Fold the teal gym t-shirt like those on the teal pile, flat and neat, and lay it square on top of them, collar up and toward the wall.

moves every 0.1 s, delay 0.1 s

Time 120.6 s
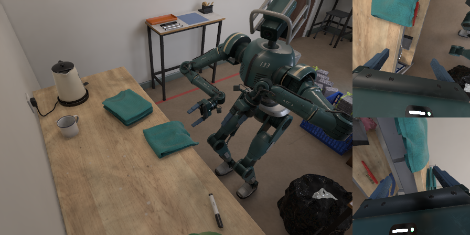C542 R518721491421527445477404486110e518695580 L561685442454589495576542550110e647649402

L484527511489498513500
L483526511489498513500
L482527511489498513500e471516502
L483526512489498513500
L483525512489499513500
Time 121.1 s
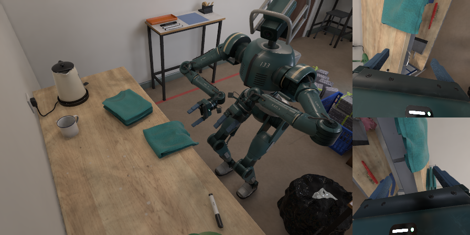C542 R518721491421527445477404486110e518695580 L552699448436573478562567542110e636656402

L484524511489499513500
L484523510490498513500
L485522511490498512500
L486521511490499512500
L488520510491499511500
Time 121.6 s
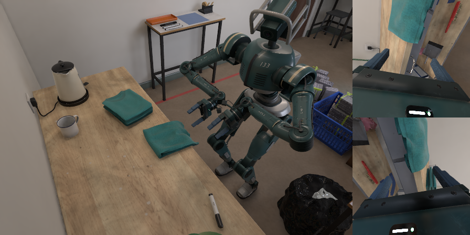C542 R518721490421527445477404486110e518695580 L544711454422552464543585529110e620670407

L489518508492499510500
L490515508493499508500e482517514
L491514507494499507500e484514513
L492512506495499507500
L494510505496499505500
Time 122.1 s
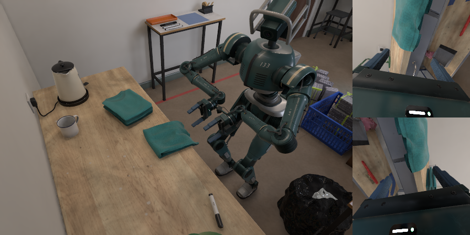C542 R518721491421527445477404486110e518695580 L538720459416533457528594518110e610681414

L497506504497500503500
hold
hold
hold
R495500497 L495499497
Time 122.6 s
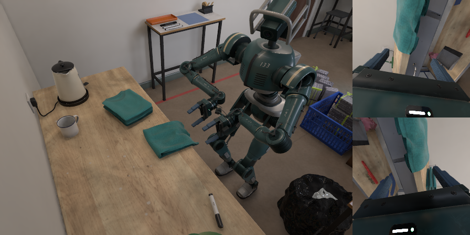C542 R518721490421527445477404486110e518695580 L537723460415526455523596514110e608685417

R490499494 L490499494
R485499491 L485499491
R482500489 L482500490
R479500488 L479499489
R477499486 L478498488e495490499
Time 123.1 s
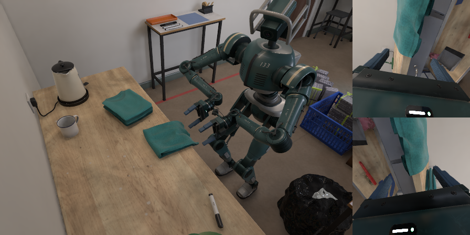C542 R513721487421527445477404486110e517694579 L531723457415527455523596514110e608683417

R477499486 L477498487
R477499486e496491494 L477499487
R479500487 L479500488
R480499488 L481499489
R484500490 L484499491
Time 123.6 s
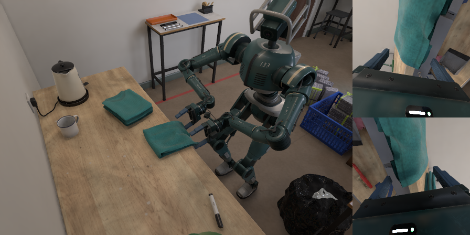C542 R501721480421527445477404486110e515690577 L519722451415526455523596513110e605680417

R488499493 L488499493
R493500496 L493500496
hold
hold
hold
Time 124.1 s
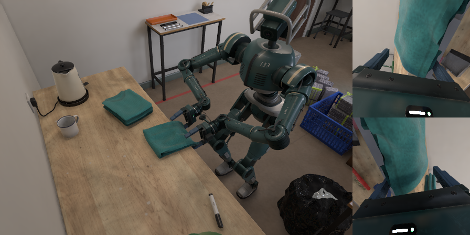C542 R495721477421527445477404486110e515689576 L514722447415527455523596514110e604679417

R501500500500500500487 L500499500500500500487
hold
R500500500 L500500500
hold
R500499500500500500487 L501500500500500500487
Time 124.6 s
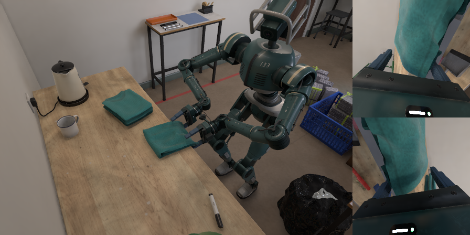C542 R496721477421527445477404486097e515689576 L514722448415527455523596514097e604679417

L501499501
R501499501500500500484 L501499501500500500484
R501499501 L501499501
R502499501500500500485 L501499501500500500485
R502499501 L502499501
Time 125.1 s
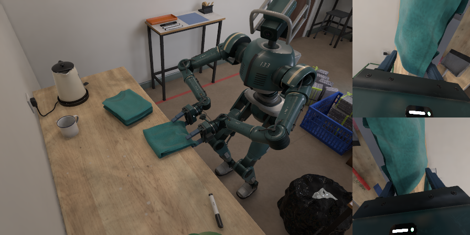C542 R496720477421527445477404486072e515689576 L515722448415527455523596514072e604679417

R502499502500500500486 L502498501500500500485
R502499502 L503498501
R503499502500500500488 L503499502500500500487
R503499502 L503500502
R503499502500500500490 L503500502500500500490
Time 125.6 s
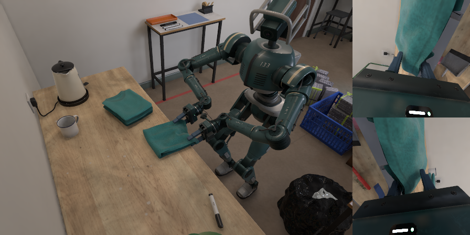C542 R497720478421527445477404486041e515689576 L516721449415527455523596514040e605679417

R503499501 L503499501
R503500501500500500490 L502499501500500500490
R502500501 L502500502500500500490
R502500502500500500490 L502500502500500500490
hold
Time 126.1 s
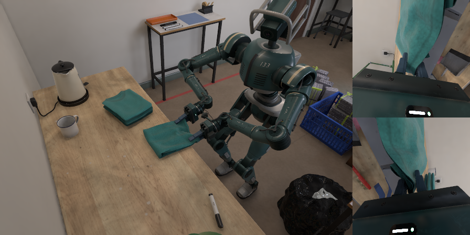C542 R499719478421527445477404486021e515690577 L517721449415527455523596514020e605679417

hold
L501501500
R500500500500500500494 L501501500500500500494
R501500500500500500494 L500501500500500500494
L500501500501500500495
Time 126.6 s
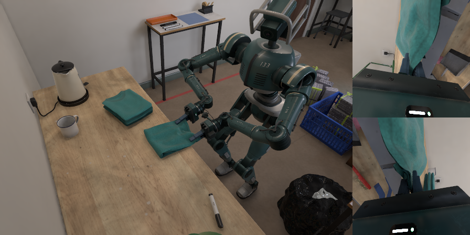C542 R499719479421526445477404486008e515690577 L517721450414526455523597513009e605679417

L500501500501500500495
L501502500
L500502500500500499500
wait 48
R499499500501500498500 L500499500501500498500
R499496500502500497500 L500496500502500496500
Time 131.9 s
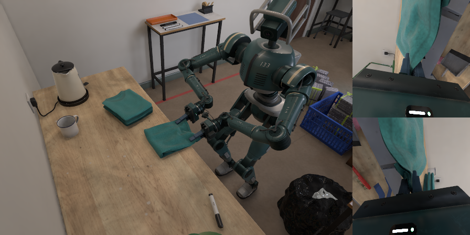C542 R499719479421526445477404487008e515690577 L517720450414526455522597514009e605679417

R499492499503500496500 L500493500503500495500e499489497
R498490499503500495500 L499491500503500495500e498487497
R498489499503500495500e494486498 L498489499503500495500
R498488499503500495500e494485498 L498488499504500495500
R499487499504500494500e495487498 L498486499504500494500
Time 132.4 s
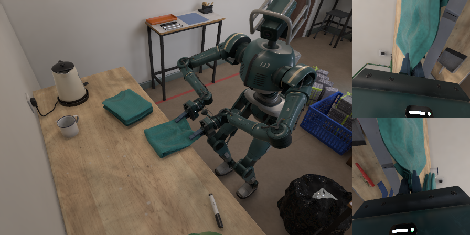C542 R499715479423534446470406482007e513686577 L517717450417534457530594518008e605674415

R498486499504500493500 L499486499504500493500
R498485498505500492500 L498484499505500493500
R497484498505500492500 L498484499505500492500
R497483498505500492500 L497482498505500492500
R496483499505500492500 L496482498505500492500
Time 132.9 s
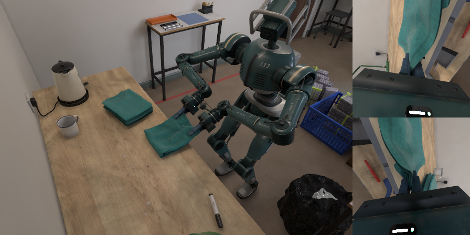C542 R498708478428548449459412475007e511679575 L516709449422548460541588525008e605667414

R496482498505500491500 L496481498506500491500
R496480497506500491500 L496480498506500491500
R495479497506500491500 L496479498506500491500
R496479497506500491500e498490495 L496479498506500490500e497479502
R495480498506500490500e498481492 L496479498506500490500e496479503
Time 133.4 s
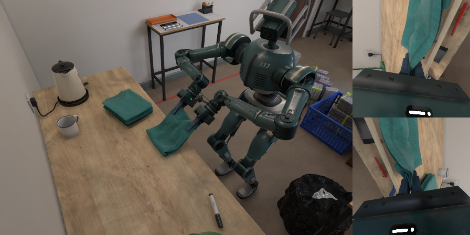C542 R496698477437563455446422467007e509670573 L514699447430563465554578533008e605658413

R496480498506500490500 L496478498506500490500
R496478498506501491500 L497478498506500491500
R498479498505501491500 L497478499506500491500
R497478498505500491500 L498479499506500491500
R497479498506500491500 L498479499506500491500
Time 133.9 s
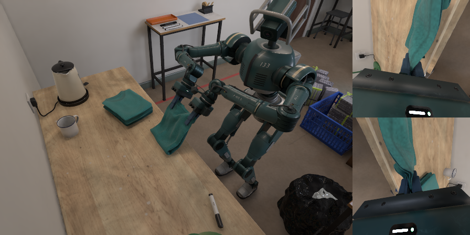C542 R494687476448577462434436460007e508662568 L512688446443577472566564540008e603649415

R497479499506500491500 L498479499506500491500
R498480499505500491500 L498479499506501491500
R499480499505500492500 L499479500505501492500
R500480499505500492500 L499480500505500492500
R500481500504500493500 L500481500505500492500
